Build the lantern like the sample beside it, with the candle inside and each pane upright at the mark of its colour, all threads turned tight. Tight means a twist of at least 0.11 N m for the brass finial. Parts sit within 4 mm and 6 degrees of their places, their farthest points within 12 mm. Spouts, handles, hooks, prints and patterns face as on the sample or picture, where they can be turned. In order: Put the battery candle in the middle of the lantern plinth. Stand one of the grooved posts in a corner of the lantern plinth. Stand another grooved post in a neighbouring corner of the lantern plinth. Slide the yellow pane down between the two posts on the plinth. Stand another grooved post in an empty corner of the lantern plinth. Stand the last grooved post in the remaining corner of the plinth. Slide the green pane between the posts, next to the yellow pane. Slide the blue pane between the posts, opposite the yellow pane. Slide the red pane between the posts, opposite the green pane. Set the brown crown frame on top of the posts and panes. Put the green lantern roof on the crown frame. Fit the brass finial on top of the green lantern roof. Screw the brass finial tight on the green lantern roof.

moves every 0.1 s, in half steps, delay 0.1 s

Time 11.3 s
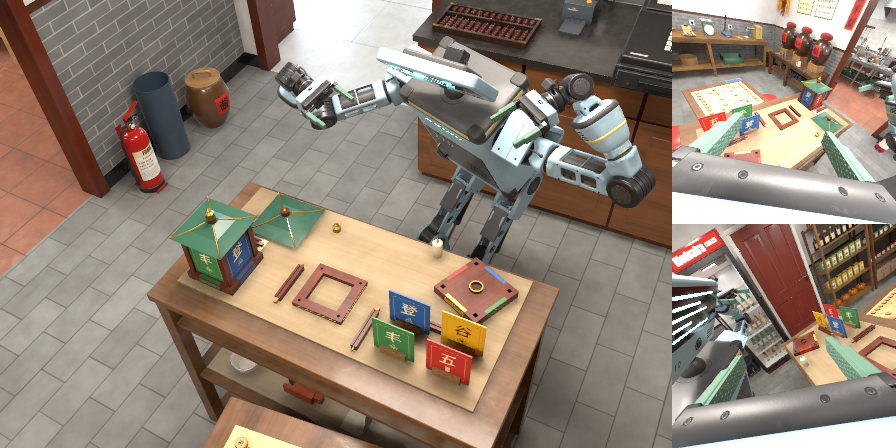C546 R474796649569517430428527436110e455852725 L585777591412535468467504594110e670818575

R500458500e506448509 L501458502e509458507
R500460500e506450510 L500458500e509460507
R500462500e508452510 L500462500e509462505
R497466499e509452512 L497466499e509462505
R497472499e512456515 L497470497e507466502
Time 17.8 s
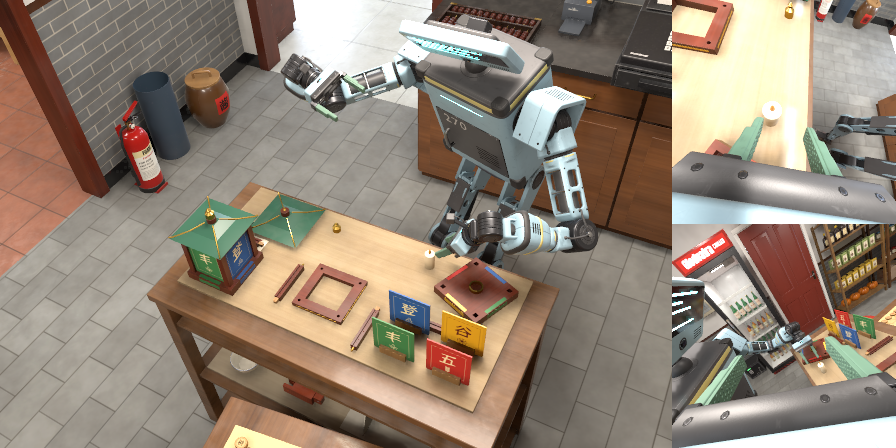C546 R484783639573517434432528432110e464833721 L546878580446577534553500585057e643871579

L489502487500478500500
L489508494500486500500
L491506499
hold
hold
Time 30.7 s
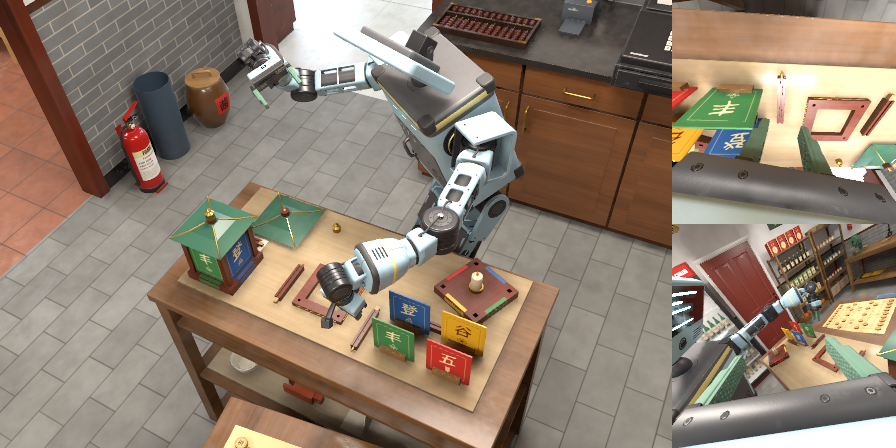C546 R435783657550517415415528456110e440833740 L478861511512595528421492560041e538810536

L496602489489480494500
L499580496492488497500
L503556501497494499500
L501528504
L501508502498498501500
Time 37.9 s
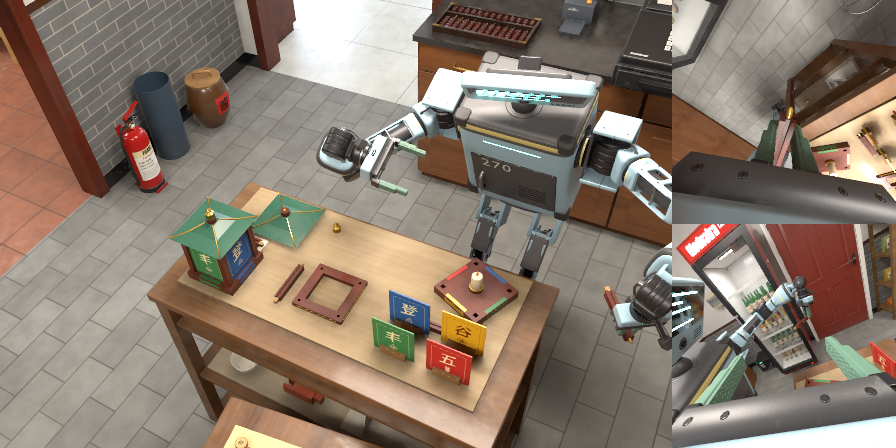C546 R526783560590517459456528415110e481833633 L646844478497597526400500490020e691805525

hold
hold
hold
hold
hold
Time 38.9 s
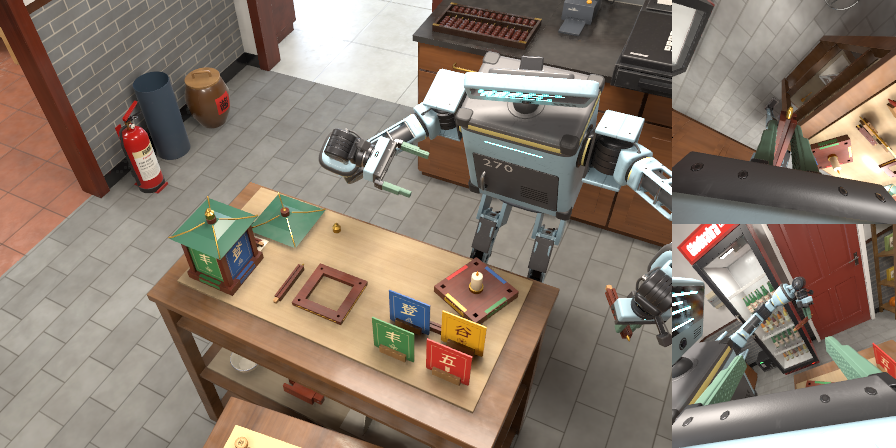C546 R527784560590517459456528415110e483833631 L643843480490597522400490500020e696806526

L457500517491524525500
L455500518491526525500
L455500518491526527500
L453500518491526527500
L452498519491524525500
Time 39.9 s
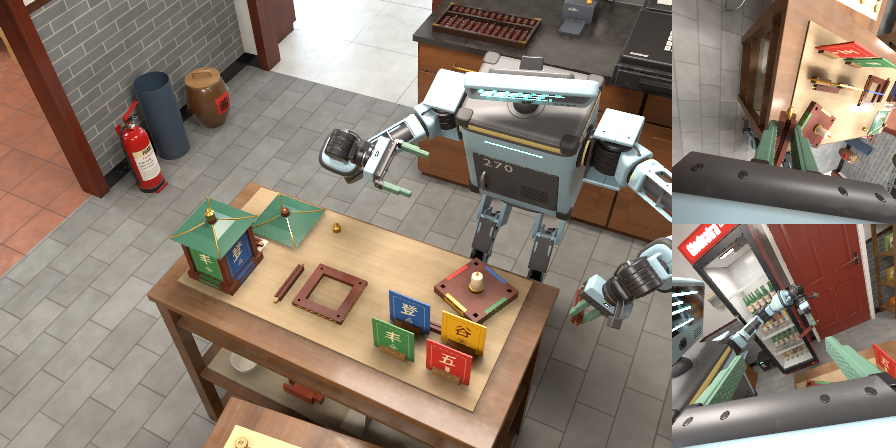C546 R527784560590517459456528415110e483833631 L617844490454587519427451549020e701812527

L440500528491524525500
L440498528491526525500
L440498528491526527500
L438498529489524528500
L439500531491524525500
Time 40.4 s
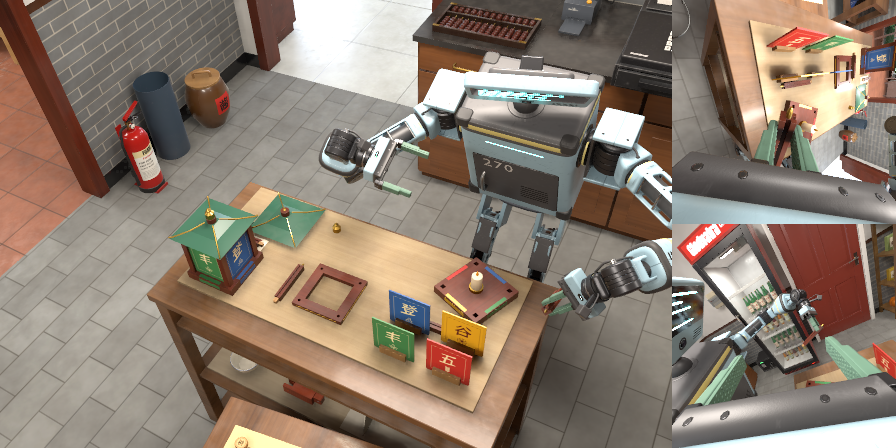C546 R527784560590517459456528415110e483833631 L601843498440576524455443568020e698816526

L439498531491526525500
L439498531491526525500
L439500531491526525500
L439500531491524525500
L440498528491524527500e465520492
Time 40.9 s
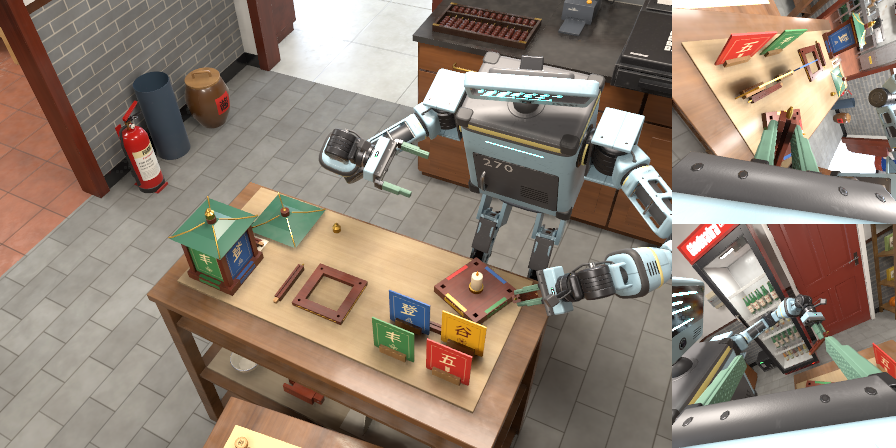C546 R527784560590517459456528415110e483833631 L584843506430563533487443581020e690822524

L443500529489526528500
L443500531489526526500
L445502528491524525500
L446500528491524525500
L448500527491524525500
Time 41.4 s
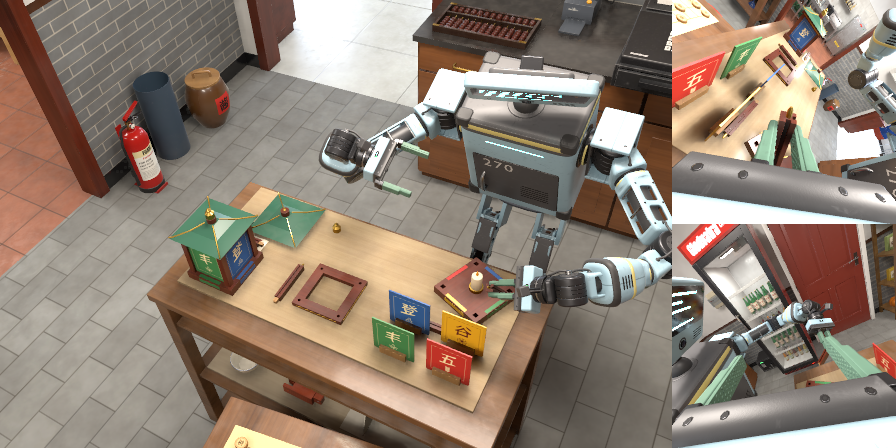C546 R527784560590517459456528415110e483833631 L569843514426549546520451585020e679829522

L451502528491526525500
L455502527491526525500
L456502526491524525500
L458502523489524526500
L459504522489524526500
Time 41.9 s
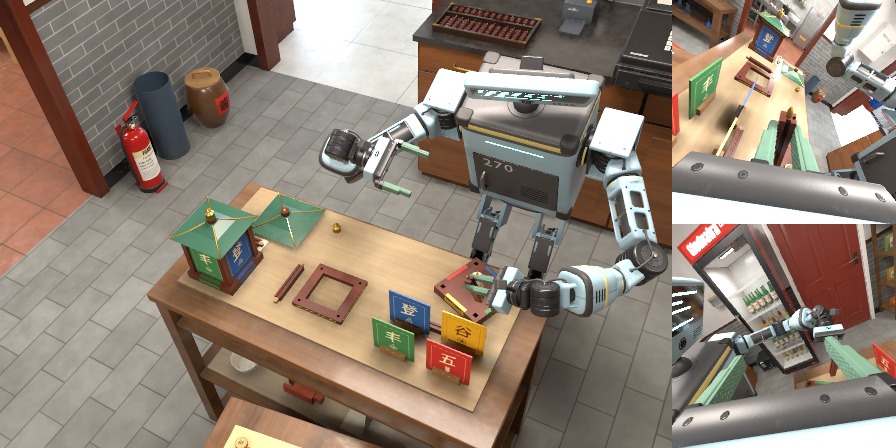C546 R527784560590517459456528415110e483833631 L556844521428537559550468580020e665837523

L461504522491526525500
L462508524491526525500
L462510524491524525500
L464514523490524523500
L467518520489522521500
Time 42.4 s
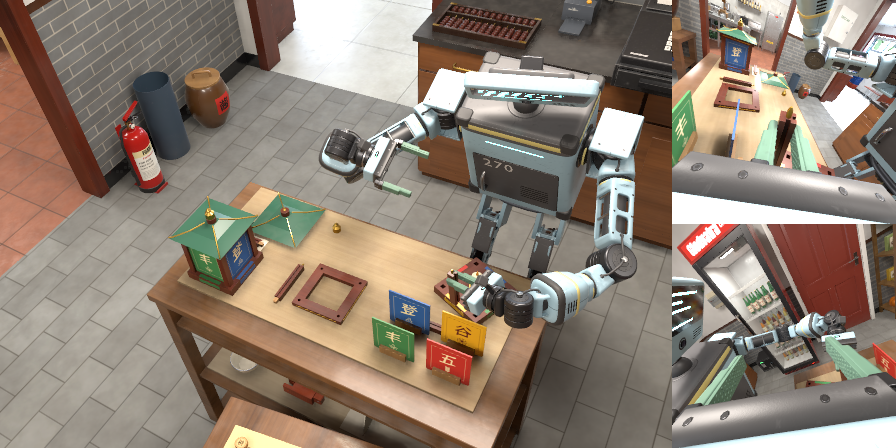C546 R527784560590517459456528415110e483833631 L546846528437526573573489567020e648842526

L477528513493516516500
L490534506497508508500
L497524503
hold
hold
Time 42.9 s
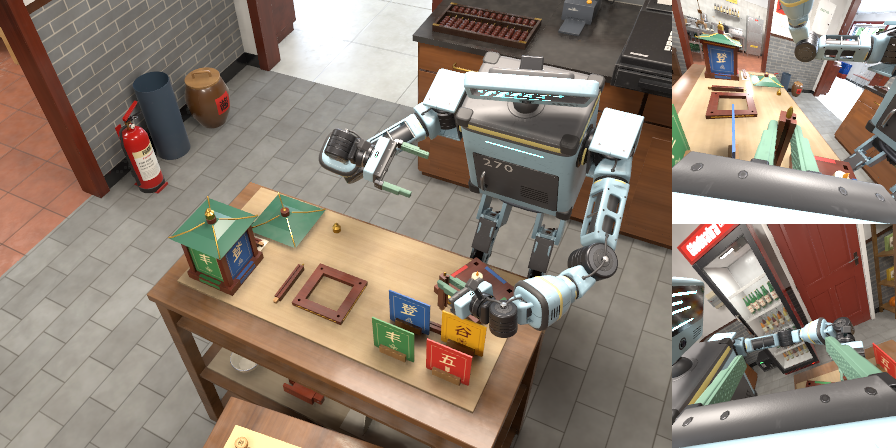C546 R527784560590517459456528415110e483833631 L541852530442523578580500560020e637843530

L500500500500500500500
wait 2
L504502520
L506504543
L508508553498500501500
L507506555
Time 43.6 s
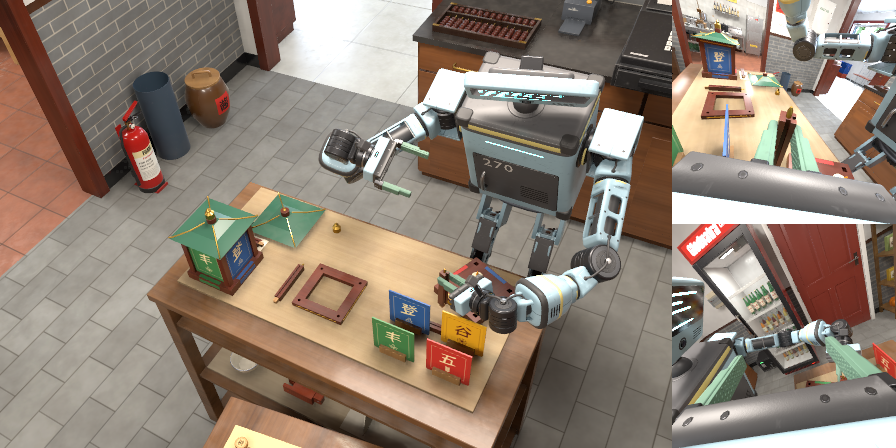C546 R527784560590517459456528415110e483833631 L542853534442524578580500560020e641846530

L508506557
L509506556499502498500e527514498
L509506556e525512499
L509510555e522514502
L505516539
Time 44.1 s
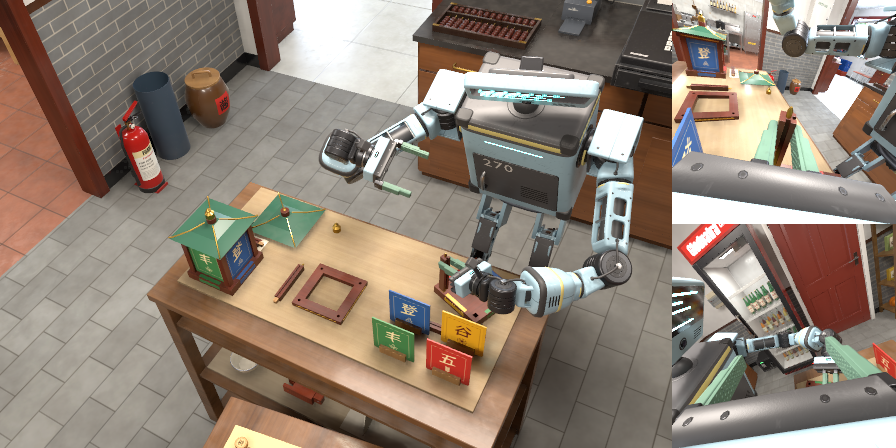C546 R527784560590517459456528415110e483833631 L544855550443525578581500559020e649851530

L504520520
L501516508
L500506500498500501500
hold
hold
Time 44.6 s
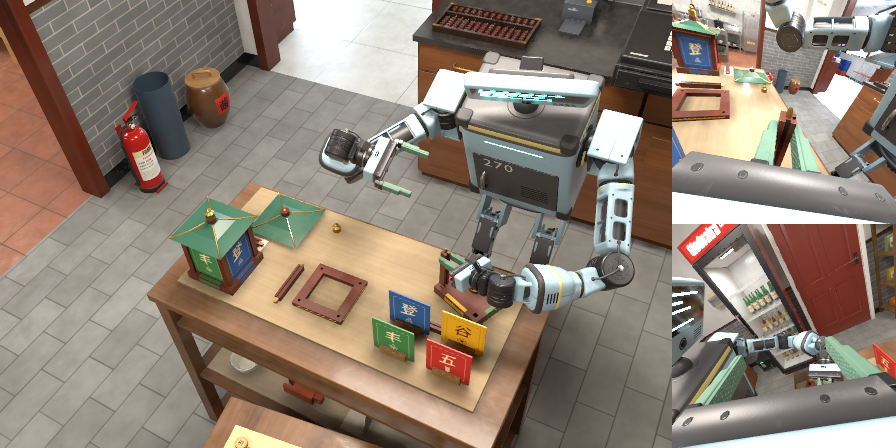C546 R527784560590517459456528415110e483833631 L545859555443525578581500559020e651854531

hold
L500506500
L500514500502500499500
L501520502
L499528503
L499536503
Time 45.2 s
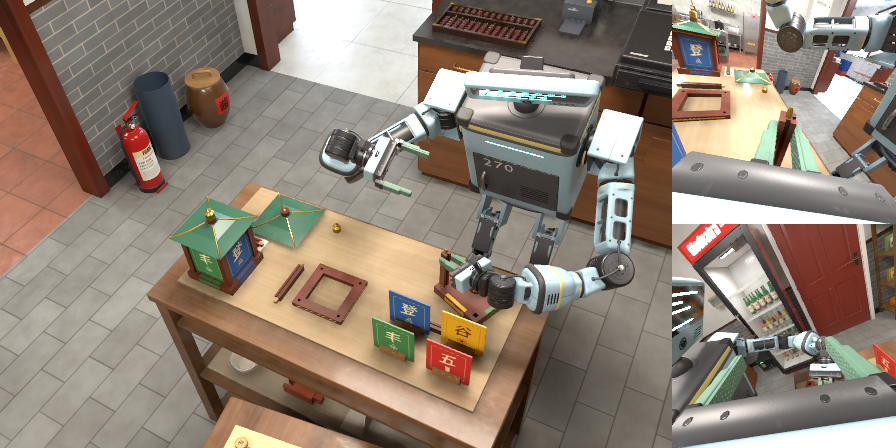C546 R527783560590517459456528415110e483833631 L545859555442525578581501559020e651854531

L499542503
L501544502
L502538499
L502526499
L502516499
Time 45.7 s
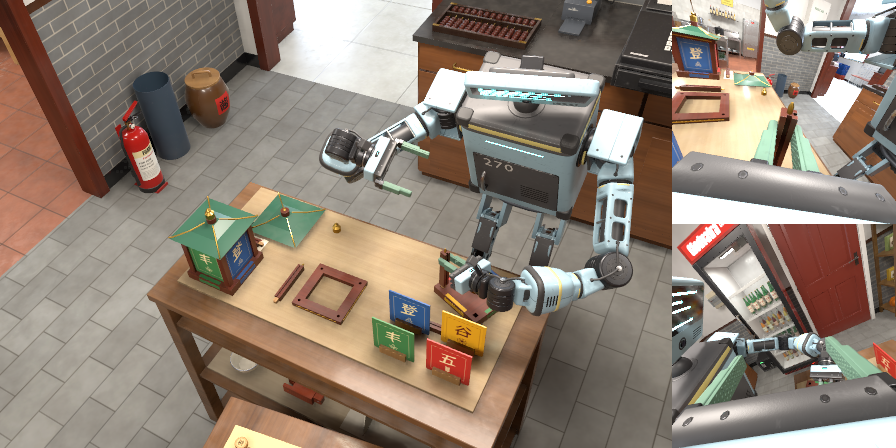C546 R527784560590517459456528415110e483833631 L545860556442521579581501559020e650856533

hold
L503514497
hold
hold
hold
L499500498500500500500
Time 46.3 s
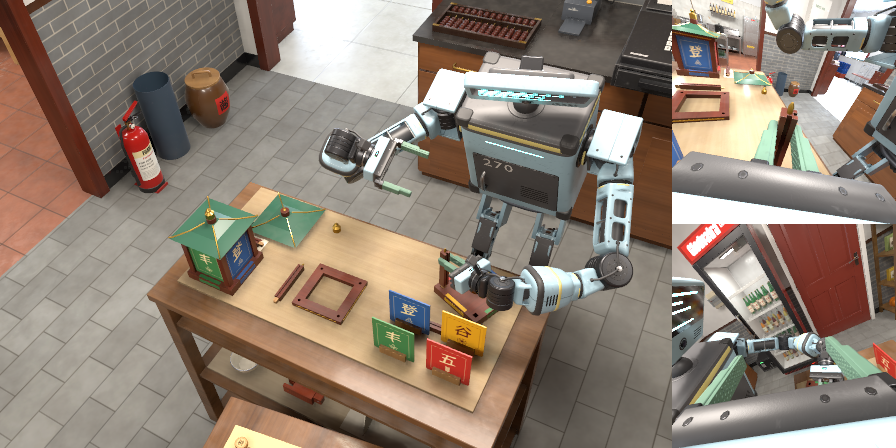C546 R527783560590517459456528415110e483833631 L545860556442523578581501559020e651856532

hold
hold
hold
hold
L501500502500500500510
L500502500500500500509
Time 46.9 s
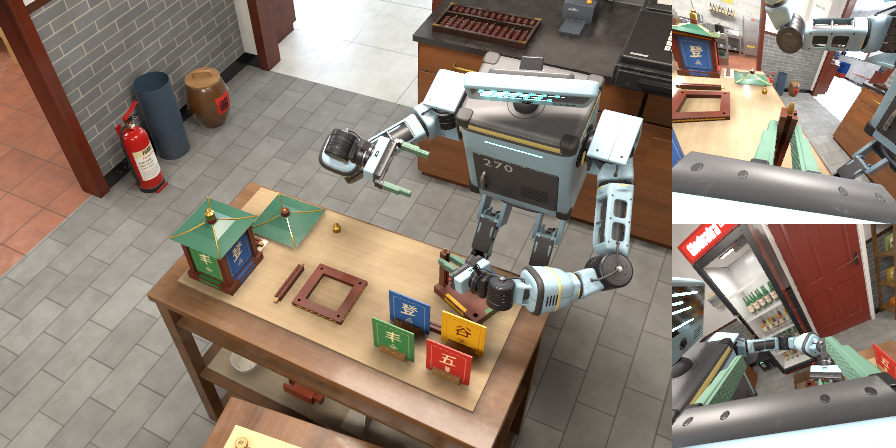C546 R527783560590517459456528415110e483833631 L544860555442523578581501559020e651855532

L500502500
hold
L500496500
L502486499497500497500
L502470499496500495500
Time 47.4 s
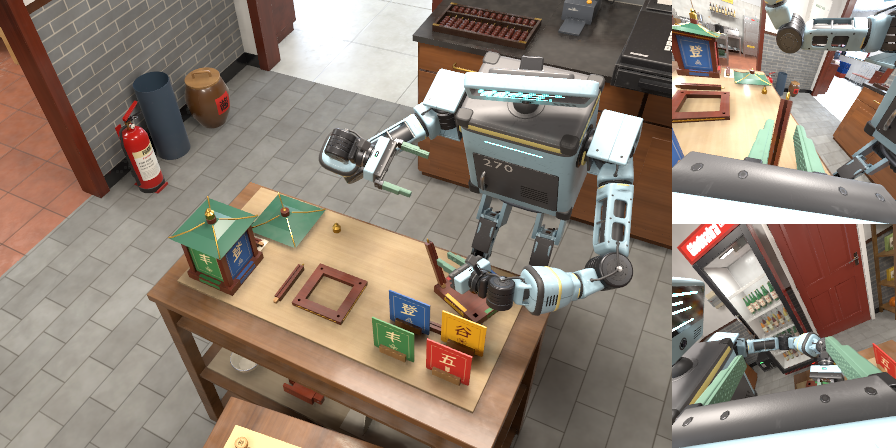C546 R527783560590517459456528415110e483833631 L544860556442523578581501559029e651855532

L502460499
L502462499
L500478500
hold
L500500500
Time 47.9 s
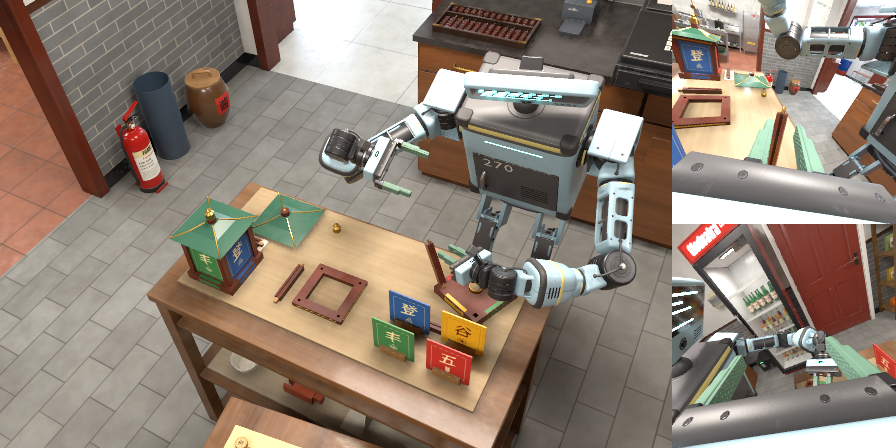C546 R527783560590517459456528415110e483833631 L545851555443526578581500559029e651851530

hold
L500498500501500502481
L500492500503500503500
L498488501506500504500
L498490501
L500496500501500502500
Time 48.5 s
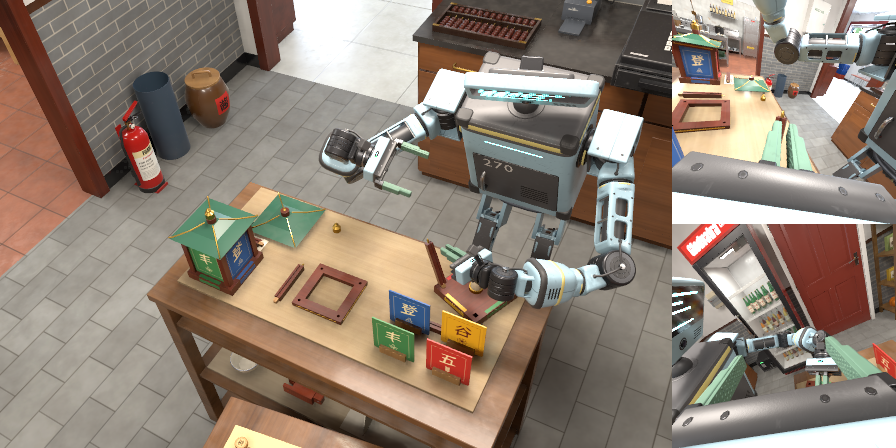C546 R527783560590517459456528415110e483833631 L545850556442522579581501559009e651851530

hold
hold
L500502500
L500506500
L500510500
L500514500
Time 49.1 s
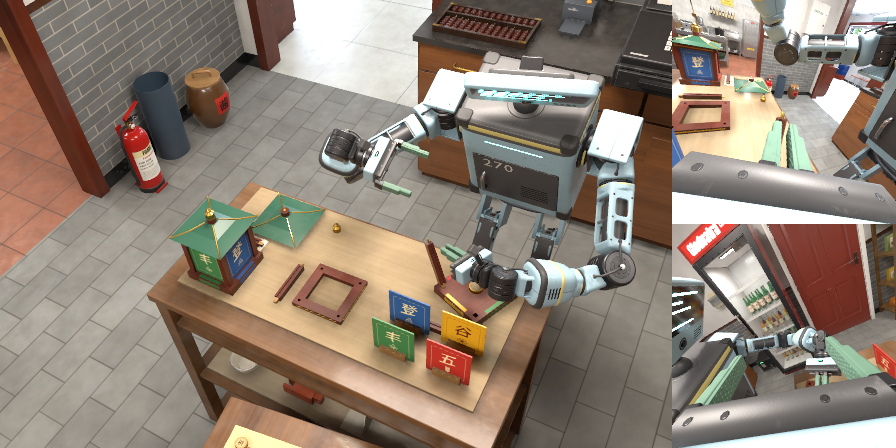C546 R527783560590517459456528415110e483833631 L545850556442522579581501559009e651852530

L500514500
L500514500
L500514500
L500514500
L500514500
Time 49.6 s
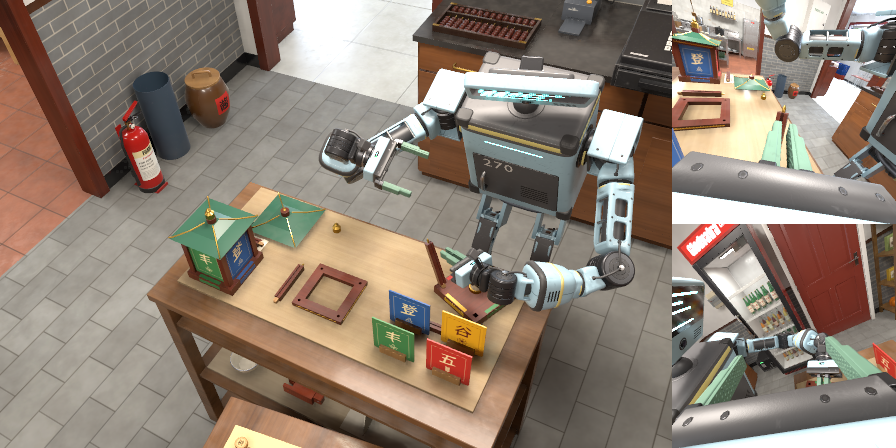C546 R527783560590517459456528415110e483833631 L545853556442522579581501559009e651853531

L500514500
L500514500
L500514500
L500514500
L500514500
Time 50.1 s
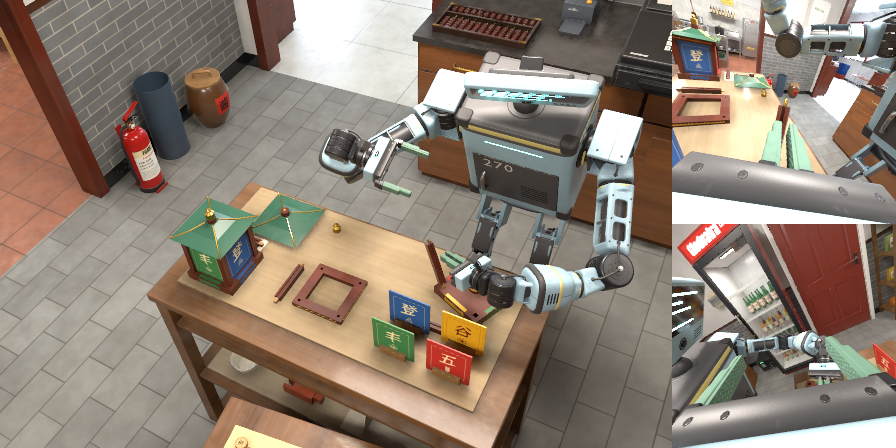C546 R527783560590517459456528415110e483833631 L545857555442522579581501559009e651855532

L500514500
L501514502
L501514502
L500514500
L500514500
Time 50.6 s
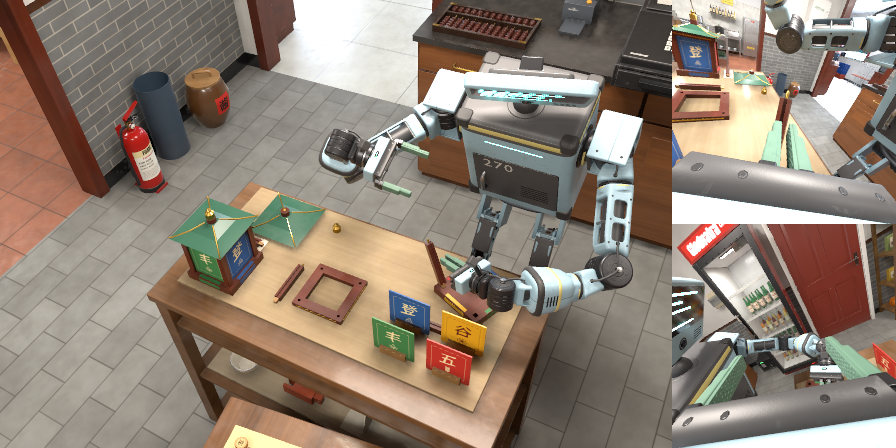C546 R527783560590517459456528415110e483833631 L545861556442522579581501559009e651857533

L500514500
L500514500
L500514500
L500514500
L500514500
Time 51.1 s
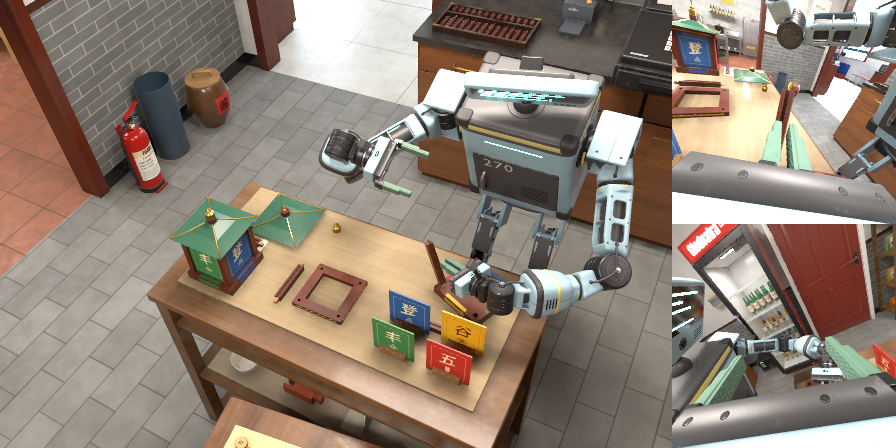C546 R527783560590517459456528415110e483833631 L545865555442522579581501559009e651858534

L500514500
L500510500
hold
hold
hold
L500504500
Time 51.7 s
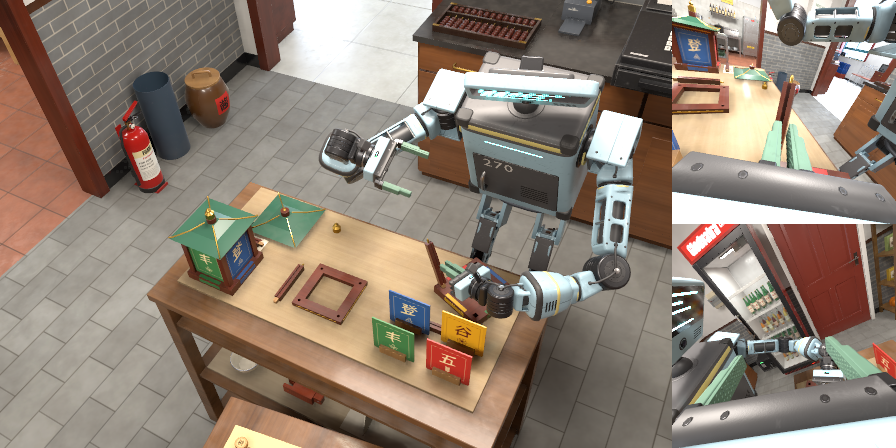C546 R527783560590517459456528415110e483833631 L545867555442522579581501559009e651859535

L500510500
L501514502
L500514500
L500514500
L500514500
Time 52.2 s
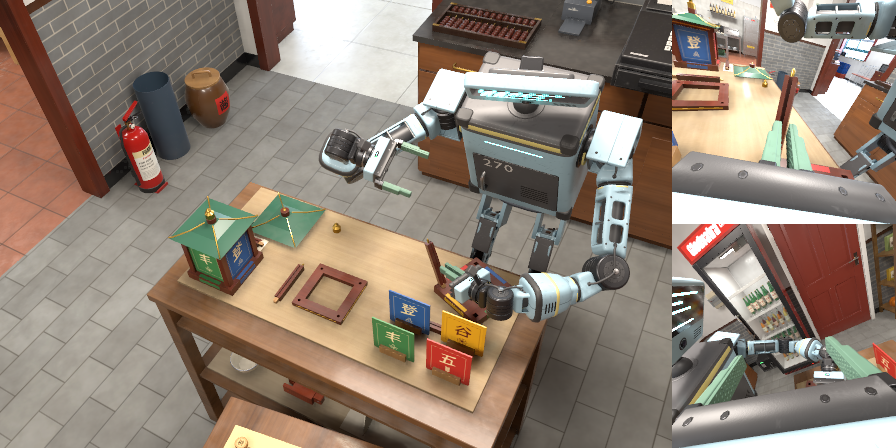C546 R527784560590517459456528415110e483833631 L545870555442522579581501559009e650860535

L500514500
L500514500
L500514500
L500514500
L500514500
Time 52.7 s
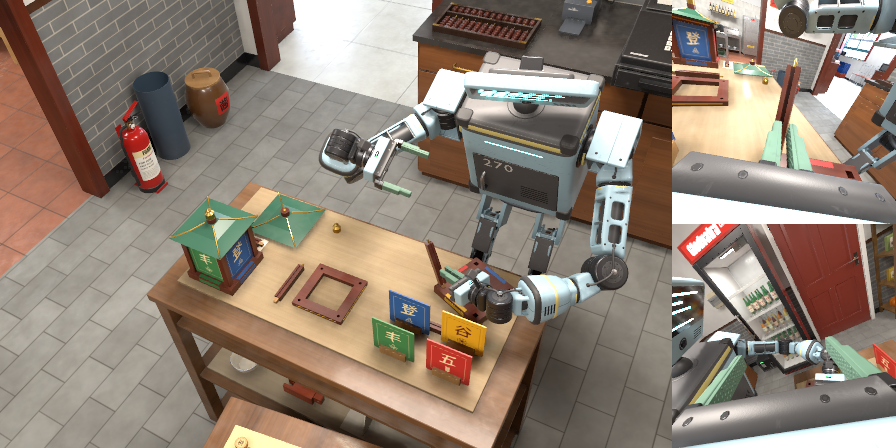C546 R527784560590517459456528415110e483833631 L545874555442522579581501559009e650862536

L500514500
L500510500
hold
hold
hold
L500504500
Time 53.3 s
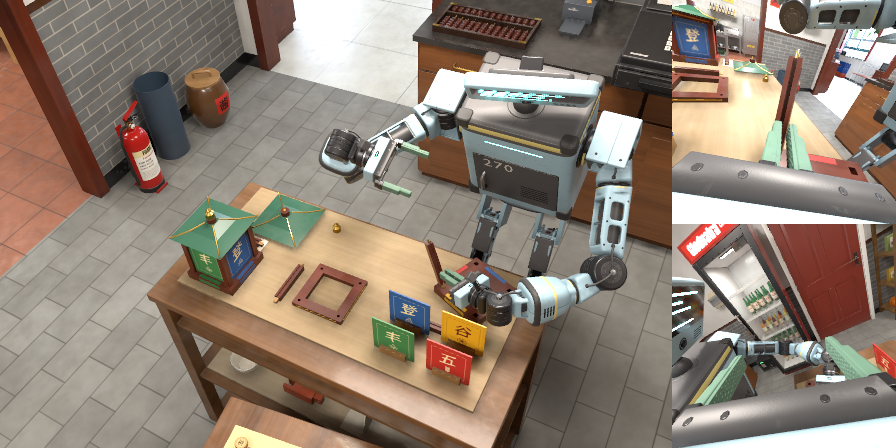C546 R527783560590517459456528415110e483833631 L545876555442522579581501559009e650863537

L500510500
L500514500
L500514500
L500514500
L500514500
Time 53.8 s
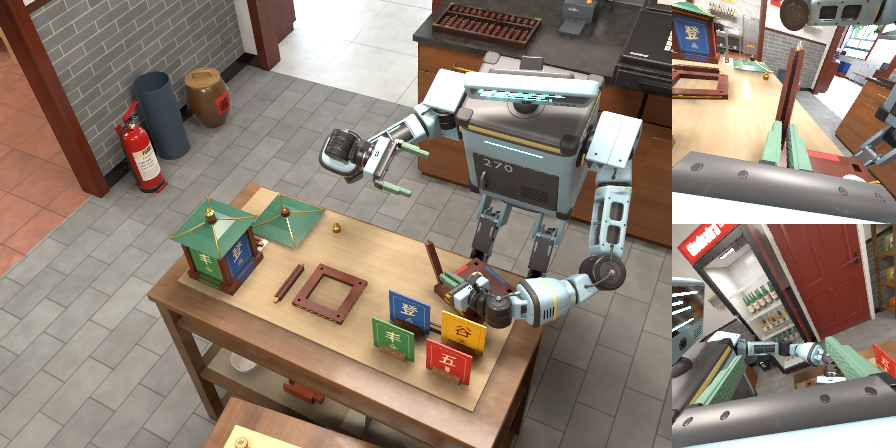C546 R527784560590517459456528415110e483833631 L545879555442522579581501559009e650864538

L500514500
L501514502
L501514502
L500516500
L498518501
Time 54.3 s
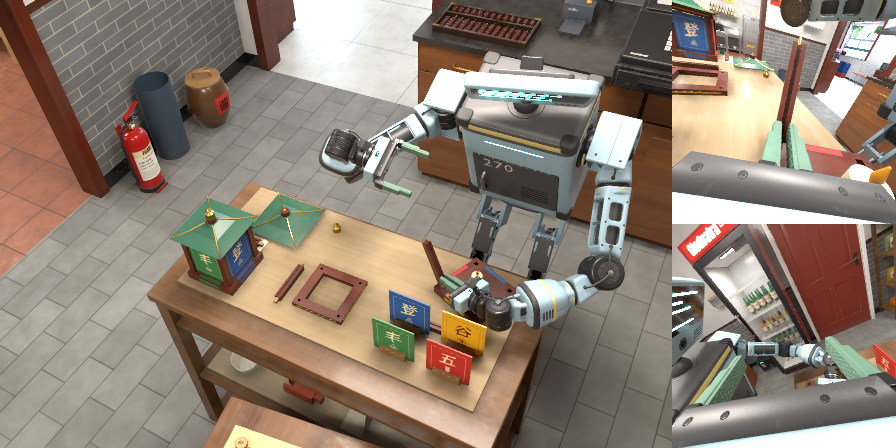C546 R527783560590517459456528415110e483833631 L545882555442521579581501559009e649865539

L499518503
L499516503
L499512503
hold
hold
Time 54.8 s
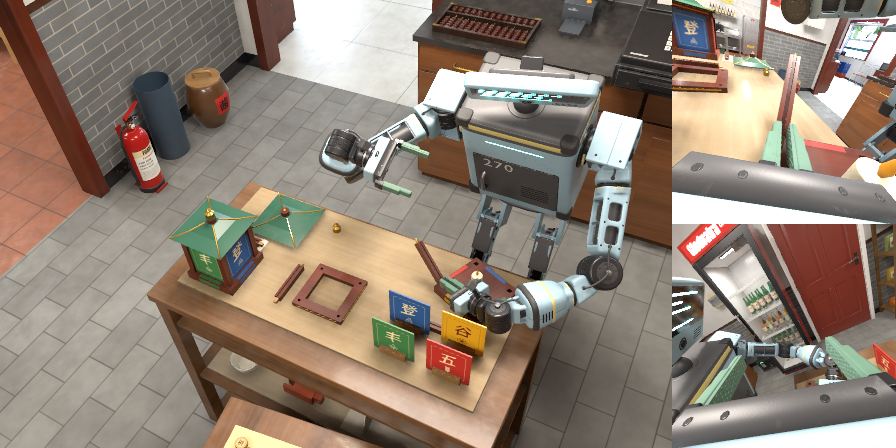C546 R527784560590517459456528415110e483833631 L545884555442521579581501559009e649866540

hold
hold
L499504503
L499502503
hold
hold
L499500503
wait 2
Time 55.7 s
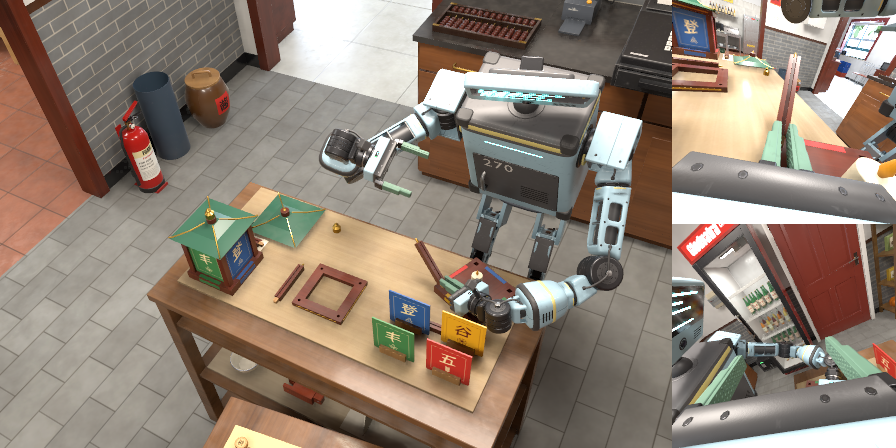C546 R527783560590517459456528415110e483833631 L545884555442522579581501559009e649865540

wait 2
L498490501
L498480501
L500474500
L500478500
L500488500
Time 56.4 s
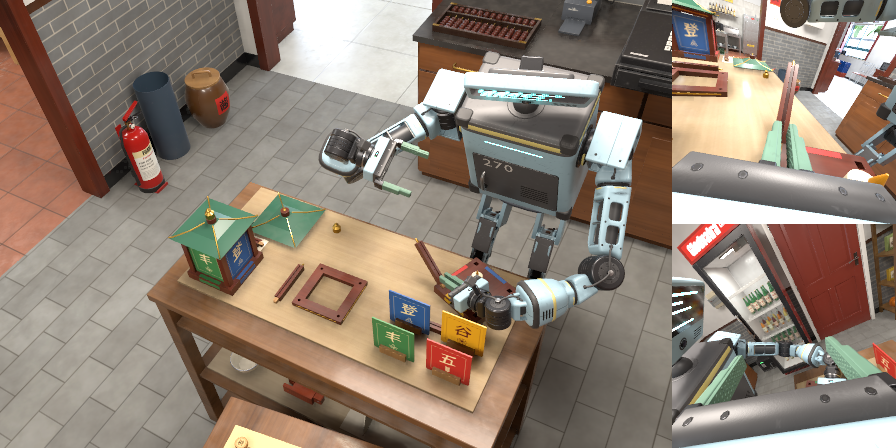C546 R527783560590517459456528415110e483833631 L545880556442522579581501559009e649864539

L500496500
hold
hold
L500500500500500500531
hold
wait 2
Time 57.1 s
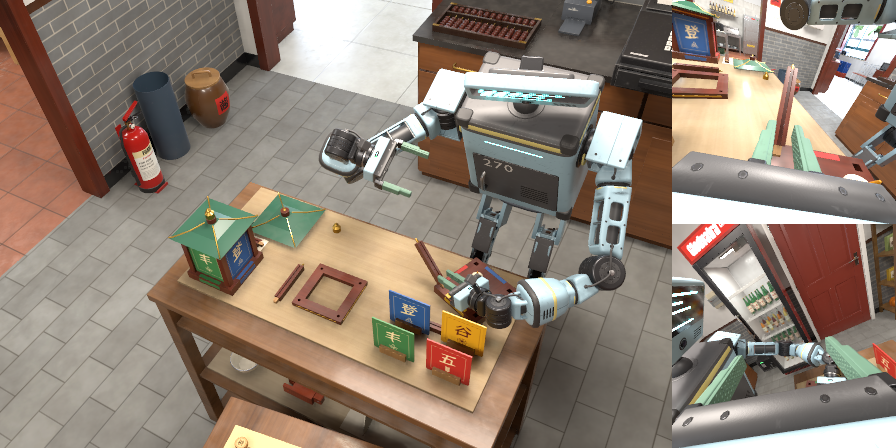C546 R527783560590517459456528415110e483833631 L545879556442522579581501559030e650864538

hold
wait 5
R498520507498504501460 L500476500
R495542515494508500460 L500448500
R491564525489512500460 L499420498
R489580532487514501460 L501402497
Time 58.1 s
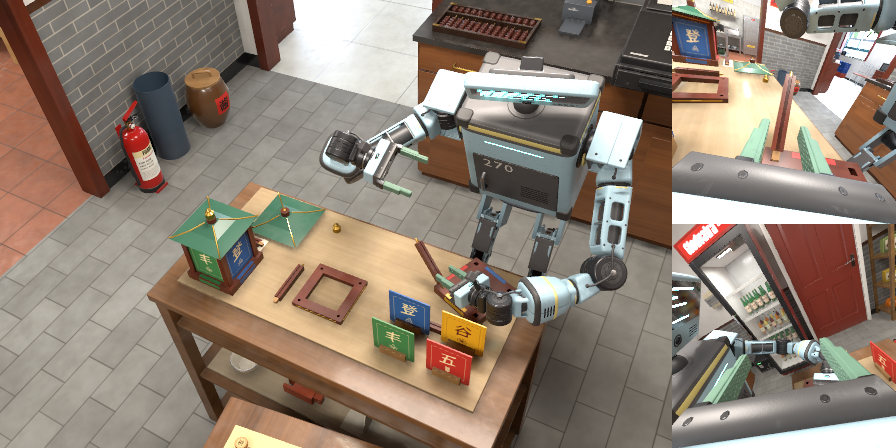C546 R527788561588516456453527416089e482837635 L545874556442522579581501559040e650862537

R488590535490516502466 L512398491491498499500
R488594535490516502500 L523408482482496498500
R489596537490514502500 L540430471474494500500
R489594537490512502500 L553452464467492498500
R491594536492510501500 L560464457462490498500
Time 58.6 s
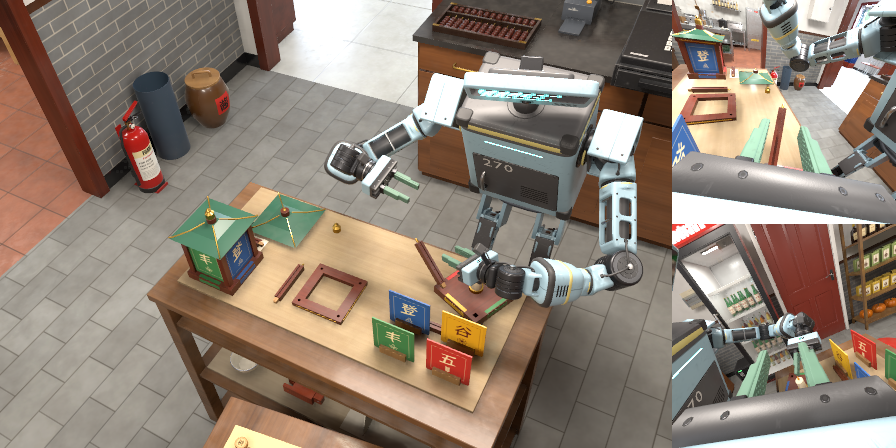C546 R523812570581512442441517421040e484855660 L550850552440532573579508561040e656850528

R491594536491510499500e547560580 L564468455462492498500
R491596536491512499500e555558579 L571468451462492498500
R490596534492512501500e560552575 L576464446462492498500
R490596534492512501500e566548569 L581462444462490498500
R492596533492512501500 L584462441462490498500
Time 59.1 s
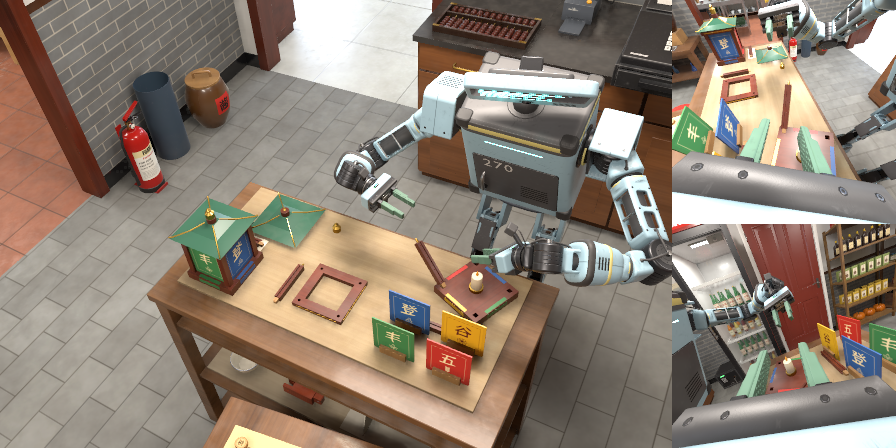C546 R521837580574507433432510427040e497871682 L568841539435556552574528562040e676836523

R493596531490514502500 L588464439462492498500e582450511
R494596528488516503500 L589462437462492496500
R498594522487516501500 L589460437462490496500
R504586511489514500500 L588462439462490498500
R514556492494510500500 L582464442462492498500
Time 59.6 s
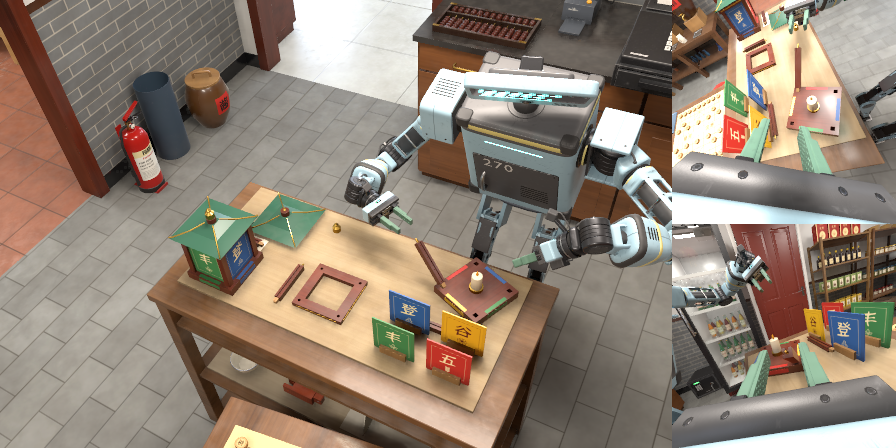C546 R519863589563501423423502437040e519882697 L592830523433571523569548555040e697823526

R520528479496506501500 L579466443462492498500
R514508481 L573468445462490496500
L566470450462490496500
L561470454462490498500
L557474458465492499500
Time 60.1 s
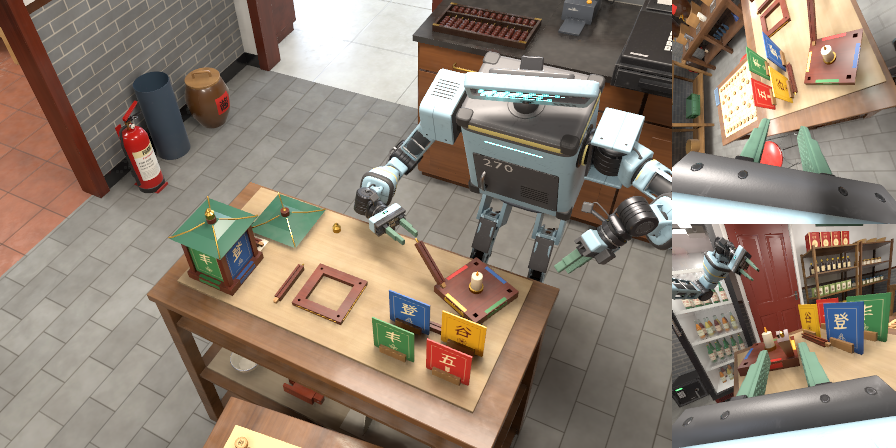C546 R522871586559498419419499441040e526886696 L613821508434574491566564540040e713817535

L545478467473494498500
R500500500 L532486477482494498500
L516492487489496500500
hold
hold
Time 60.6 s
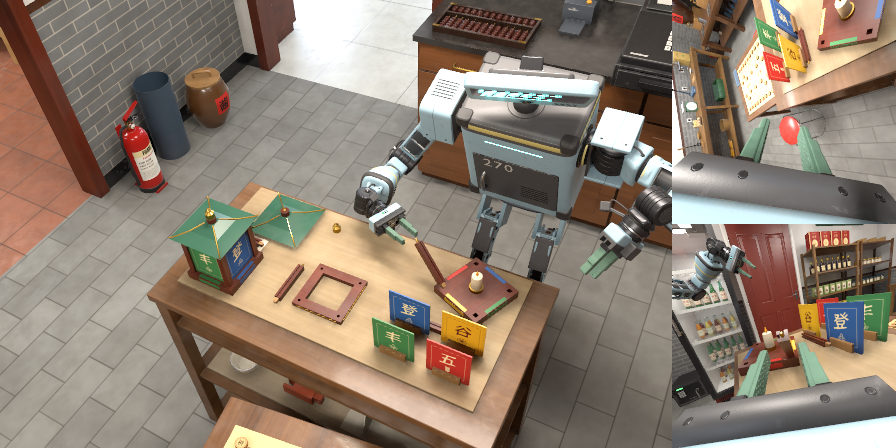C546 R522871586559498419419499441040e526886696 L623816500436571471564571529040e721815541

hold
R512506482501498502500
R525510464501496504500
R533508457501496504500
R531504460
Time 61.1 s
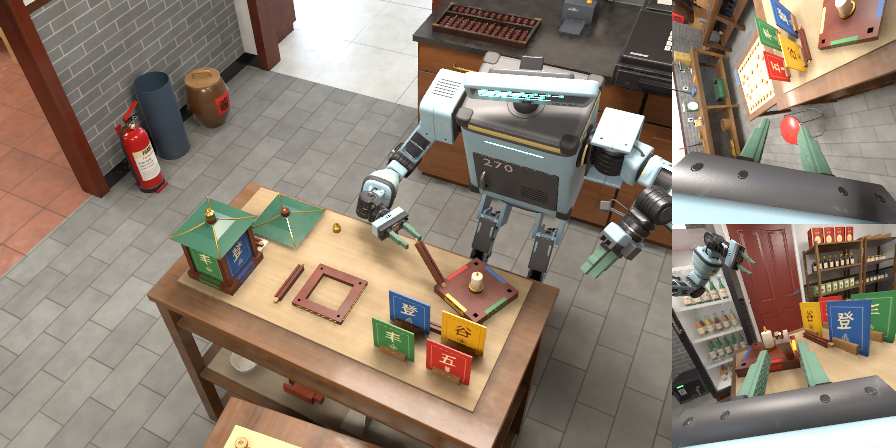C546 R525872581561500421421498439040e525886693 L623816500436571470564571529040e721815541

R525502466
R518502476
R510500487
hold
hold
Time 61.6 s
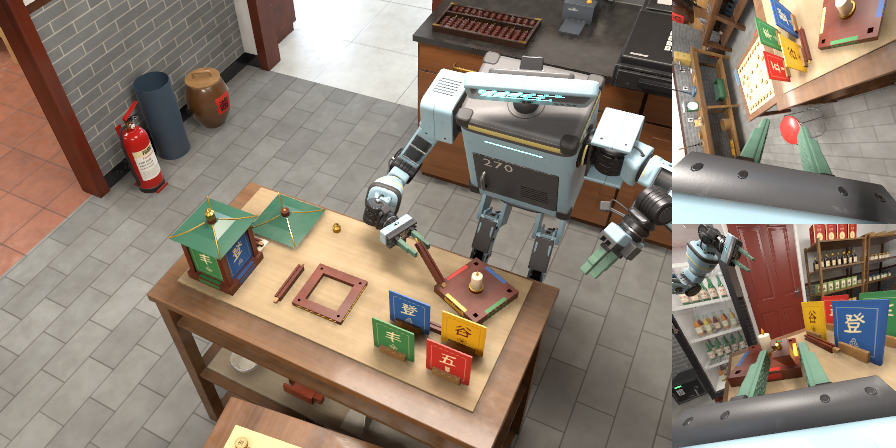C546 R531873574561500421421498439040e525888688 L623816500436571470564571529040e721815541

hold
hold
R500500500501500502460
hold
hold
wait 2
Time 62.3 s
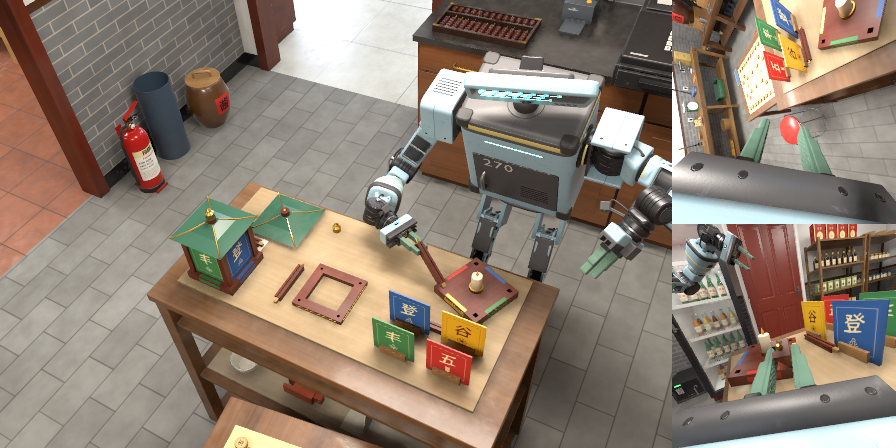C546 R530873574561501421421498439020e525888688 L623816500436571470564571529040e721815541

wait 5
R501492502
R498478505
R496460506
R493444505501502502500
R497440499507502508500e457480493
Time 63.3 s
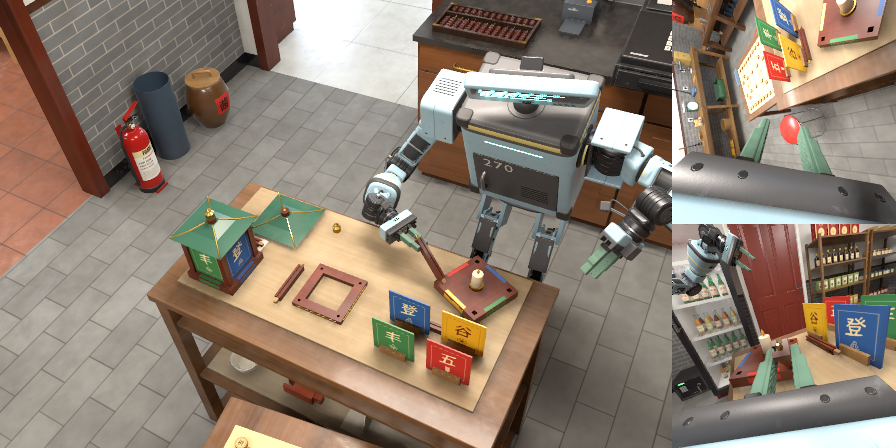C546 R531868575562503422422499438020e522887688 L623816500436571470564571529040e721815541

R506446489517502515500e437470482
R515454479523502519500
R519460473525502520500
R522464468525504520500
R523468465525504520500
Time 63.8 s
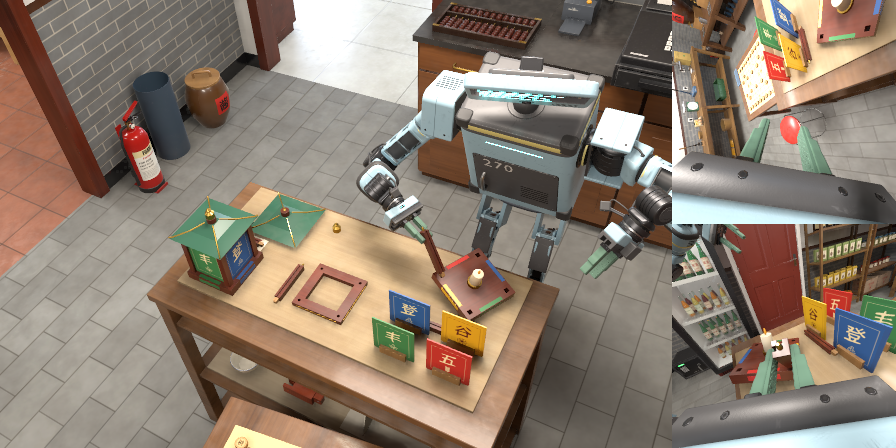C546 R534857570558530425421499438020e504877681 L623816500436571470564571529040e721815541

R525468464525502520500
R525470464525502520500
R525478464525504520500
R524482467524504518500
R519490473523502519500
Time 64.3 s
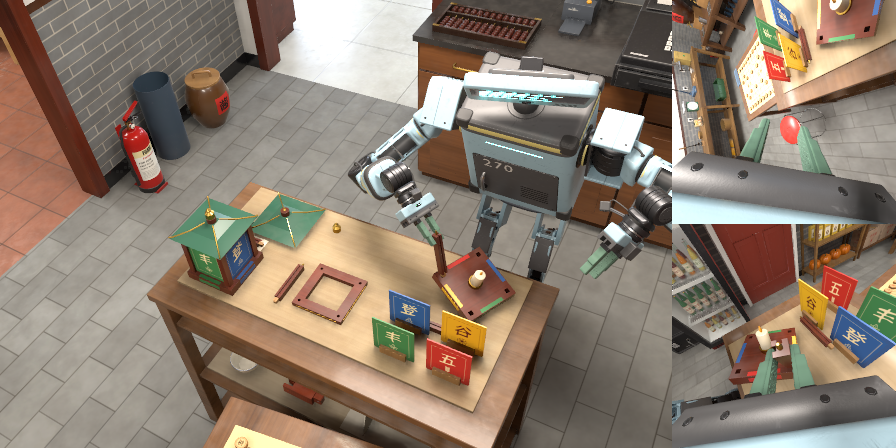C546 R541850561547560436420499440020e492866655 L623816500436571470564571529040e721815541

R517500478523502519500
R512516482519502514500
R507530491509502507500
R502534499505500502500
R500520500
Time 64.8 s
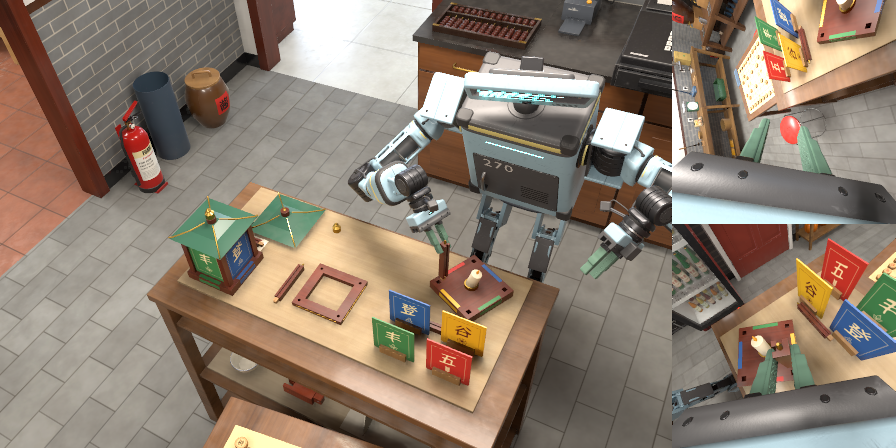C546 R544854556538575447419499441020e492859638 L623816500436571471564571529040e721815541

hold
R500502500501500502500
hold
hold
hold
